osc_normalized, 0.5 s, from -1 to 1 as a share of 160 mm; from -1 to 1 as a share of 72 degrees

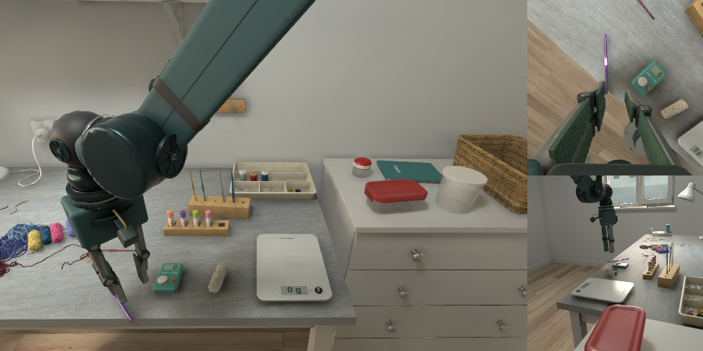R 389 -844 95, -2 -4 -100, -100 4 2, 39. Camera 500 -370 560, -64 -60 -48, -69 72 1

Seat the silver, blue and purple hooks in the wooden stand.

[0.108, 0.039, -0.264, 0.019, -0.006, 0.010, 0.52]
